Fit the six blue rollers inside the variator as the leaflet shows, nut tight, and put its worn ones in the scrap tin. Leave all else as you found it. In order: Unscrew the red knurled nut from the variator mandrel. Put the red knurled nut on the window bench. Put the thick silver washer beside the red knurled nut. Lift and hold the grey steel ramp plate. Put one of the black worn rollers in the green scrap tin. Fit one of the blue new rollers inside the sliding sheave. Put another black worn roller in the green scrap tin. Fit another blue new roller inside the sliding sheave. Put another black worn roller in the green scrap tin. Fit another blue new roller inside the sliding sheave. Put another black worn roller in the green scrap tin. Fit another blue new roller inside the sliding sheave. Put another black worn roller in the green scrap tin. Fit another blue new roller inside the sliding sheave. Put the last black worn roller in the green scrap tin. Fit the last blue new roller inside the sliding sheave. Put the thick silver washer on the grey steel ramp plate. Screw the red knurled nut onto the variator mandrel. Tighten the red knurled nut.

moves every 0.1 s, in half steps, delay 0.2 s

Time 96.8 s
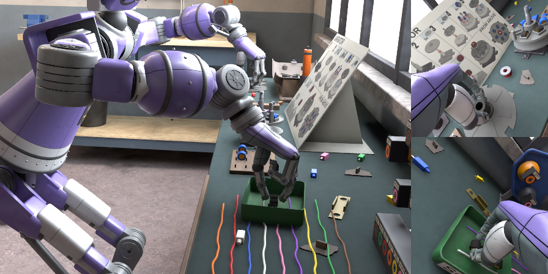C517 R534594472496598483598500479010t515529624i515564626m507544564r490542557e444536454 L538572647500600500418500557016t515471624i524440625m506440625r490457555e459540703

R500496500m500500503r500500505
R500480500m500500502r500500503
R500458500m500500502r500500502
R498436508m500500502
R495428521500494500500m500500502
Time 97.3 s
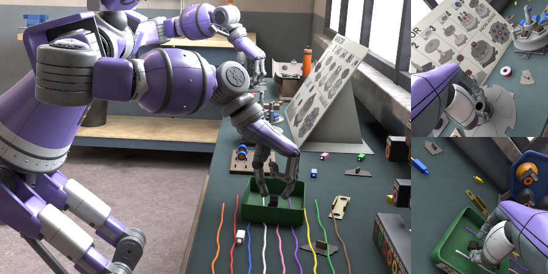C517 R534591472496598483598500479011t515528624i515566626m506542571r490540565e444536454 L538572647500600500418500557016t515471624i524440625m506440625r490457555e459540703

R491444546502466499500m500501502
R485470569502438499500 Lt503481494i498510496
R480488588502422499500m500501501
R479496596503420501500
R478498598503420501500e507492501 Le501500502
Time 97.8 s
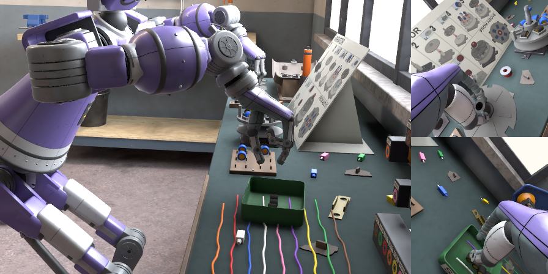C517 R532578483502599483600500508012t515528624i515566626m507543574r490540566e442534453 L538572647500600500418500557016t515471624i524440625m506440625r490457555e459540703

R479500600503418501500e516486505
R479500600501418502500
R479500600501418502500
R479500600504420503500
R481502599504420503500
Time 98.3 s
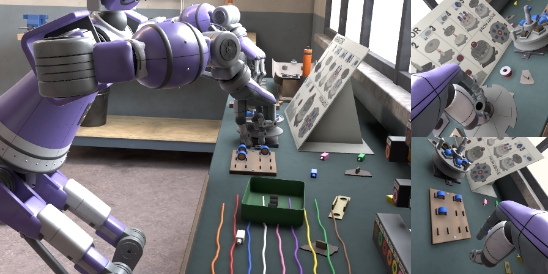C517 R527577509511599488569501572012t515528624i515566626m507543574r490540566e444532454 L538572647500600500418500557016t515471624i524440625m506440625r490457555e459540703

R483512589502428504500
R484524575501438502500e564492525
R490532544501462502500
R496532518
R500522504
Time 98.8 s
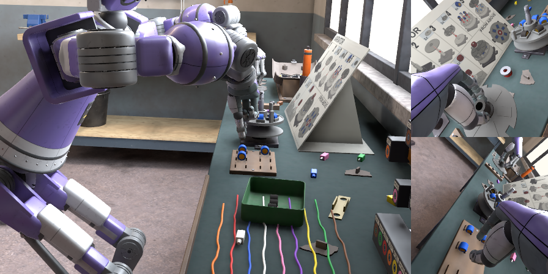C517 R523581531514599498514501599012t515528624i515566626m507543574r490540566e460530459 L538572647500600500418500557016t515471624i524440625m506440625r490457555e459540703

R500510500
hold
hold
R499514498
R501526497501500497500
R501532497
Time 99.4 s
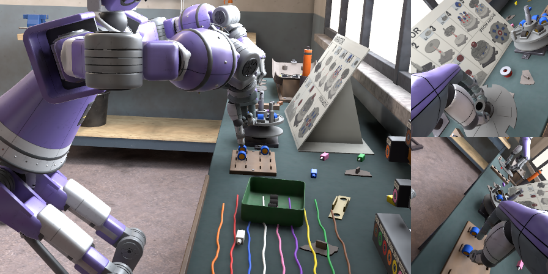C517 R523584532513599498512500599012t515528624i515566626m507543574r490540566e462531460 L538572647500600500418500557016t515471624i524440625m506440625r490457555e459540703

R499530498
R500524500
R500516500
R500508500
hold
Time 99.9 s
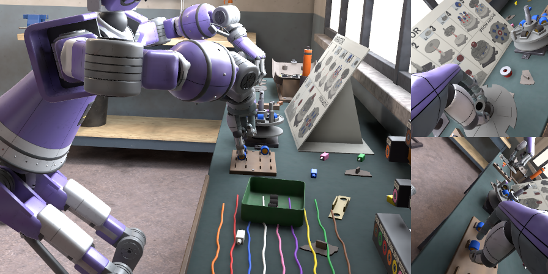C517 R523591532514599499512500599012t515528624i515566626m507543574r490540566e462533459 L538572647500600500418500557016t515471624i524440625m506440625r490457555e459540703

hold
Lt501480494
Rt500502500i500495500
Rt500505500i501493500
Ri501493499
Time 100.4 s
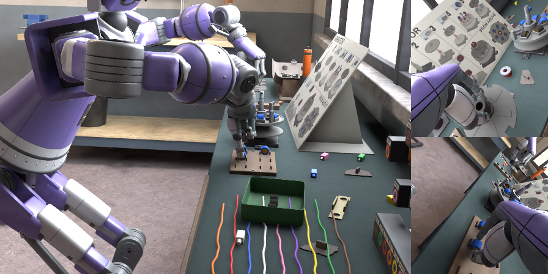C517 R523592532515599498512500599012t515528624i515566626m507543574r490540566e462534459 L538572647500600500418500557016t515471624i524440625m506440625r490457555e459540703

Rt500504500i501493499
Rt500501500i500497500
Rt501504499i501496499
Rt501508497i501492497m500500497r500500497
Rt501511497i502489496
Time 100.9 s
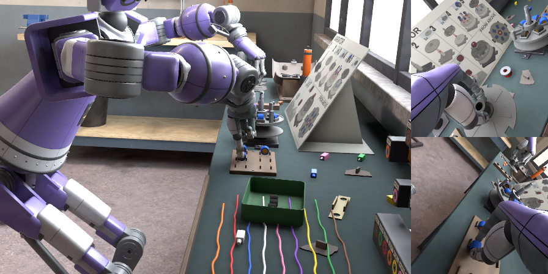C517 R523592532515599499512500599005t515531625i516559626m507543574r490540566e462534459 L538572647500600500418500557016t515471624i524440625m506440625r490457555e459540703

R500498500t501511497m500500497r500500497
R500486500t501511497i502489496m500500497r500500497
R501468502m500500497
R502444508500498500500m500500497r500500497e502478504
R508422519500494500500e515468510
